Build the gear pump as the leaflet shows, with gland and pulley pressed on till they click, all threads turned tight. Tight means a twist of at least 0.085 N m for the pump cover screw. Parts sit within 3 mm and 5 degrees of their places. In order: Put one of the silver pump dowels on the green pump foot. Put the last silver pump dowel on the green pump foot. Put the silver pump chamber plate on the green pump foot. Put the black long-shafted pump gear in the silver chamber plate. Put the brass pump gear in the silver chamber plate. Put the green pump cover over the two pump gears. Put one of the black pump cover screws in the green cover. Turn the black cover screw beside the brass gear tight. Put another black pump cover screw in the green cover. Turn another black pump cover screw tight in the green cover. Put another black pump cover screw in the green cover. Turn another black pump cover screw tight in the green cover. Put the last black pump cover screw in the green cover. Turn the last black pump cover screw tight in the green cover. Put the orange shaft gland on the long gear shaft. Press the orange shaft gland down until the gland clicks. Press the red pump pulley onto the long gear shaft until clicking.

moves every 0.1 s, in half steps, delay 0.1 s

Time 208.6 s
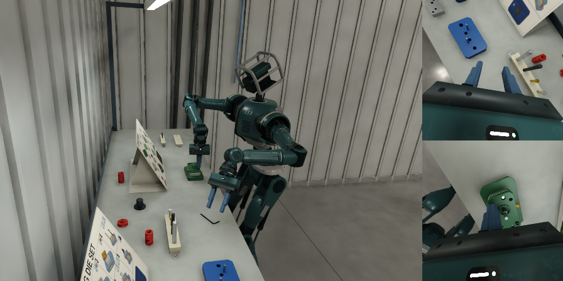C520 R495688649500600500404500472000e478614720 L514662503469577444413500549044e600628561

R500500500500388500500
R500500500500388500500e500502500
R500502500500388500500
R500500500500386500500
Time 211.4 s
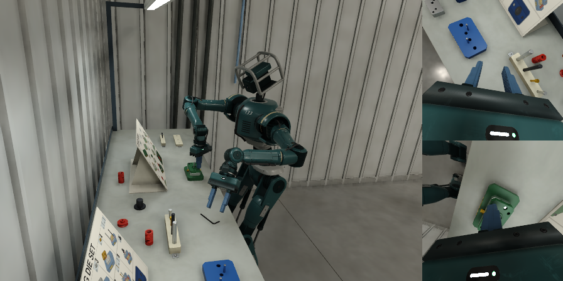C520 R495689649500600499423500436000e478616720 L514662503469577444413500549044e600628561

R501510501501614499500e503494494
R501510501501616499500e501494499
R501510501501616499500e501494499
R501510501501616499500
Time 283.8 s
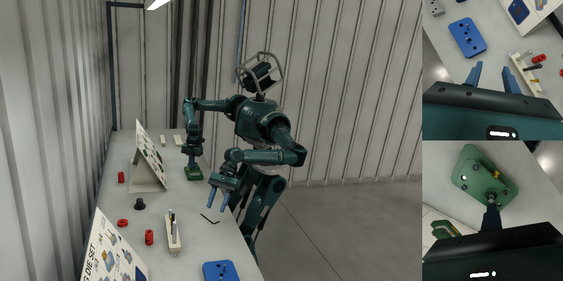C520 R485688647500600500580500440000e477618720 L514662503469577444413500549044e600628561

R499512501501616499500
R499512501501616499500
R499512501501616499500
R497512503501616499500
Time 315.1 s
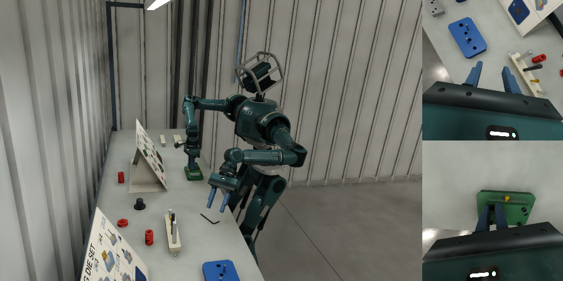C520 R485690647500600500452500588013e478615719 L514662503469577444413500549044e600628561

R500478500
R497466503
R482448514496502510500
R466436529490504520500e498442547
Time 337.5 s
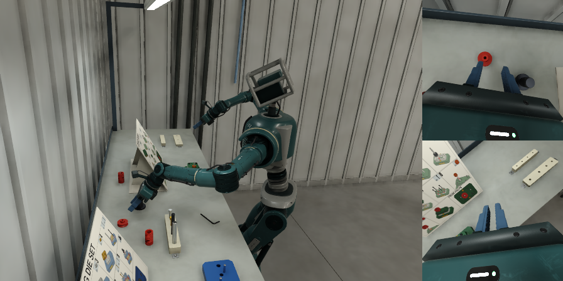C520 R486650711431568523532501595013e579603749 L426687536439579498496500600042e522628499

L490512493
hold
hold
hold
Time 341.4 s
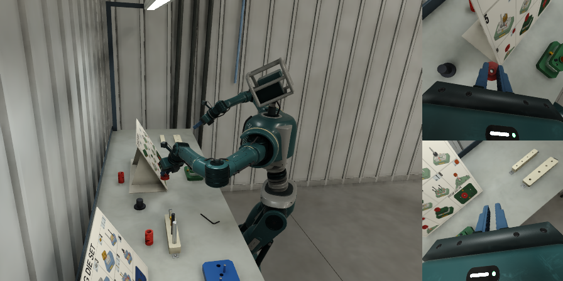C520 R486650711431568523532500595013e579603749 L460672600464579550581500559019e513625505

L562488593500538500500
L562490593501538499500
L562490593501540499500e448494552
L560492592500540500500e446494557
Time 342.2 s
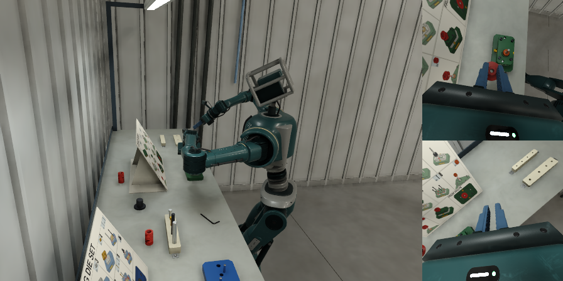C520 R485650711431568523532500595013e579603749 L484669635494579561600500510019e494624525

L535518551501524501500
L518520525500516500500
L506514508
hold
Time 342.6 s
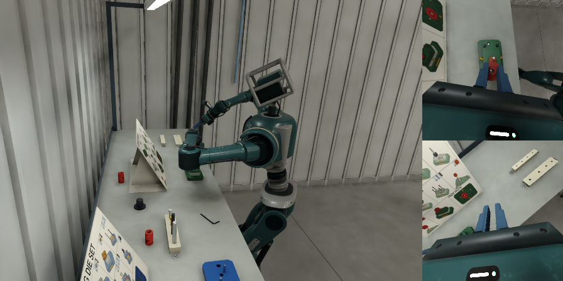C520 R485650711431568523532500595013e579603749 L490673645504579561600500494019e488626536

hold
hold
L500500508
L502502518
L503502532
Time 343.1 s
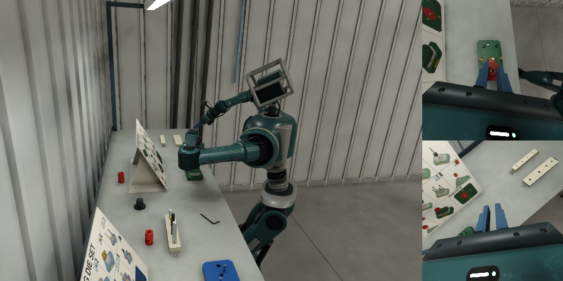C520 R485650711431568523532500595013e579603749 L491674646504579561600500494019e487626538

L502504540
L503510538
L501516528
L501518514
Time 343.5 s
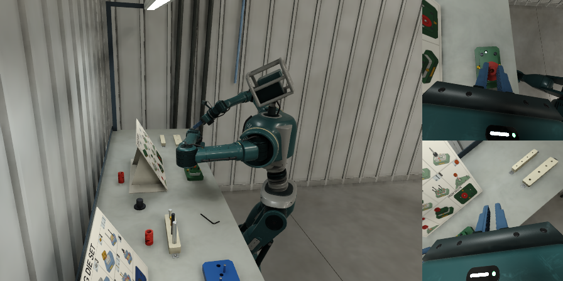C520 R485650711431568523532500595013e579603749 L491676654504579561600500494019e485628545

L499518504
L500522500
L501526499
L501522499
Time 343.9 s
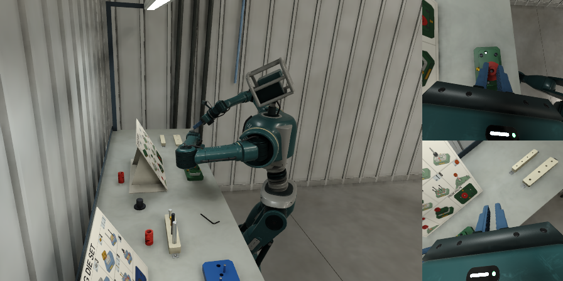C520 R485650711431568523532500595013e579603749 L491680654504579561600500494019e485630546

L500516500
hold
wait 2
L499510499
L499516499
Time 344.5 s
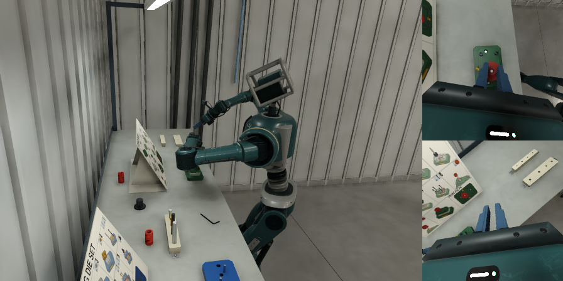C520 R486650711431568523532500595013e579603749 L491681654503578562600500494019e485631546

L499520499
L499526499
L499530499e499504504
L499530499
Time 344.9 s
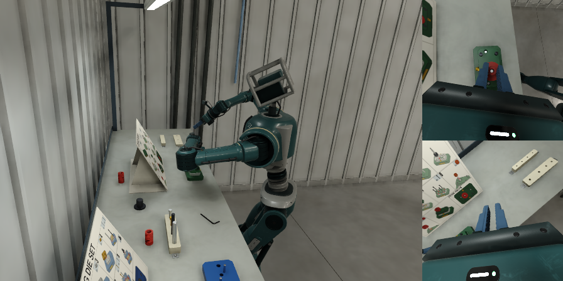C520 R486650711431568523532500595013e579603749 L491682655503578563600500494019e485631545

L500530497
L500528497
L499520499
L499512499
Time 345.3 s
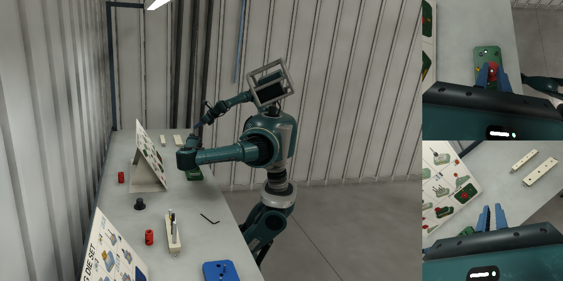C520 R486650711431568523532500595013e579603749 L491682655503577563600500494019e485631545

L499504499
L500496500
L500494500
hold
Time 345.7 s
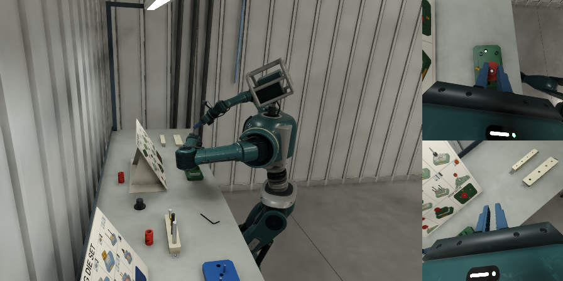C520 R485650711431568523532500595013e579603749 L491682655504579561600500494019e485631546

hold
L499496499
L499498499501500501515
hold
hold
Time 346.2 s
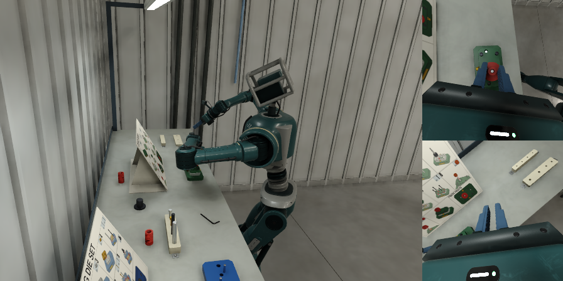C520 R486650711431568523532500595013e579603749 L491681654503579562600500494033e485630546

L501502499
hold
L501494496
L501486490
L499472480
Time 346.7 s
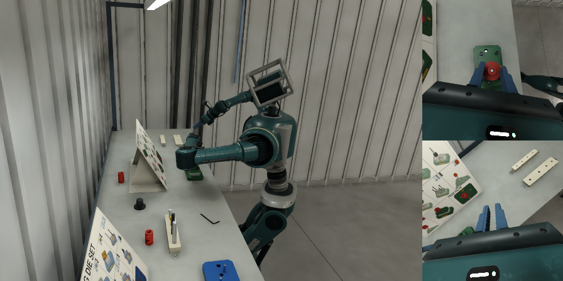C520 R485650711431568523532500595013e579603749 L491681654503579562600500494034e485630545

L497458473
L491440459
L486430450
L481426443
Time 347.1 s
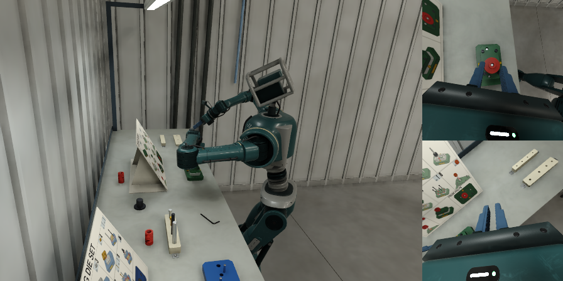C520 R485650711431568523532501595013e579603749 L490671647503579562600501494034e488625536

L481434443
L485452457
L492470474
L497486489
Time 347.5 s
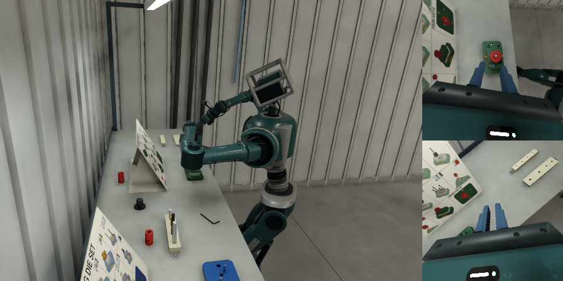C520 R486650711431568523532500595013e579603749 L487659637503579562600501494034e492621528

hold
hold
hold
hold
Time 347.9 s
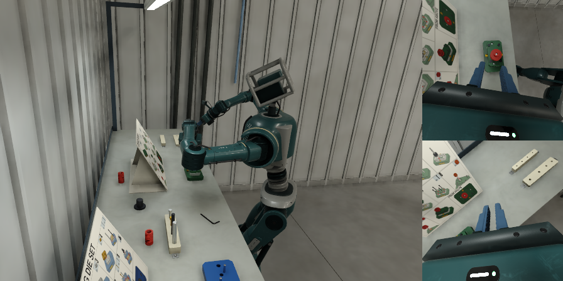C520 R486650711431568523532500595013e579603749 L486658636503579562600501494034e493621527

hold
hold
hold
hold
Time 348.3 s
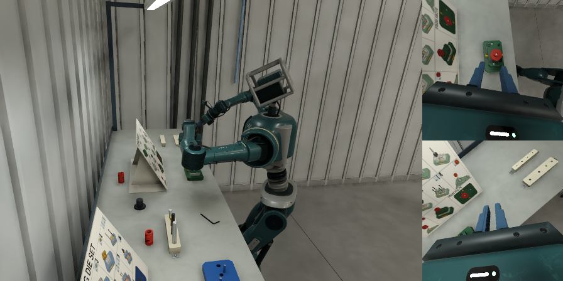C520 R485650711431568523532500595013e579603749 L486658636503579562600501494034e493621527

hold
hold
hold
hold
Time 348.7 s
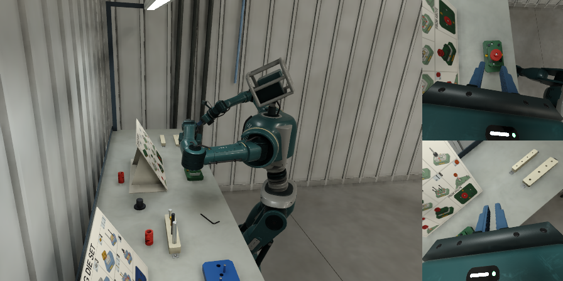C520 R485650711431568523532500595013e579603749 L486658636503579562600501494034e493621527

done
